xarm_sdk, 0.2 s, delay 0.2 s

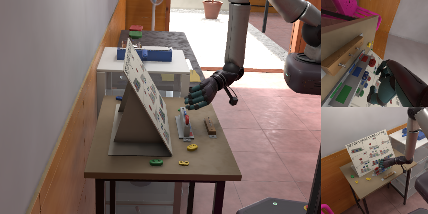R 497 228 863, 89 21 -41, -21 98 4, 21, tips 17 22 107, 17 72 108, 6 43 74, -10 40 67, -21 39 60. Base. Camera 359 1542 1373, 15 -92 -37, -98 -18 4
arm.set_servo_cartesian([496.9, 228.1, 862.7, 174.8, 65.4, -172.6])
arm.set_gripper_position(182)
arm.move_thumb(16.8, 22.1, 106.6)
arm.move_index(16.7, 71.8, 107.8)
arm.move_middle(6.3, 43.4, 74.4)
arm.move_ring(-9.9, 39.9, 66.6)
arm.move_little(-20.9, 38.8, 59.5)
base.move(0.0, 0.0, 0.0)

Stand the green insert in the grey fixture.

arm.set_servo_cartesian([503.5, 196.1, 870.0, 156.3, 50.5, -194.6])
arm.set_gripper_position(200)
arm.move_thumb(16.7, 20.6, 106.5)
arm.move_index(16.6, 73.2, 107.7)
arm.move_middle(6.3, 44.3, 74.0)
arm.move_ring(-10.0, 40.0, 66.8)
arm.move_little(-20.9, 38.8, 59.3)
base.move(-0.1, 0.0, 0.0)
